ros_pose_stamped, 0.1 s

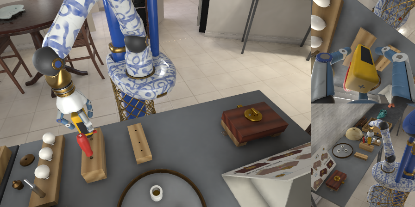R 349 -341 165, -1 4 -100, 22 98 4, 65, tips 0 -41 147, 35 21 147, -35 21 146. Base. Camera 868 -291 649, -67 30 -68, 46 89 -5
pose: {position: {x: 0.3487, y: -0.3415, z: 0.1648}, orientation: {x: -0.109, y: -0.994, z: -0.020, w: 0.006}}
gripper: {position: 0.0655}
thumb: {thumb_x: 0.0000, thumb_y: -0.0409, thumb_z: 0.1466}
index: {index_x: 0.0353, index_y: 0.0205, index_z: 0.1466}
middle: {middle_x: -0.0348, middle_y: 0.0205, middle_z: 0.1463}
base: {forward: 0.0000, left: 0.0000, turn_left: 0.000}

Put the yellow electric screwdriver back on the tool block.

pose: {position: {x: 0.3487, y: -0.3415, z: 0.2086}, orientation: {x: -0.109, y: -0.994, z: -0.022, w: 0.007}}
gripper: {position: 0.0682}
thumb: {thumb_x: 0.0000, thumb_y: -0.0420, thumb_z: 0.1466}
index: {index_x: 0.0368, index_y: 0.0215, index_z: 0.1466}
middle: {middle_x: -0.0360, middle_y: 0.0215, middle_z: 0.1464}
base: {forward: -0.0001, left: 0.0000, turn_left: 0.000}
